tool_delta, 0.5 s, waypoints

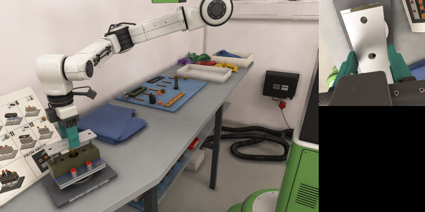R -287 391 610, 0 100 0, -65 0 76, 56. Base. Camera 1397, -1 42 91, 100 3 0

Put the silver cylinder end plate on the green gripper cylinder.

R500500531499501499490 B500500500
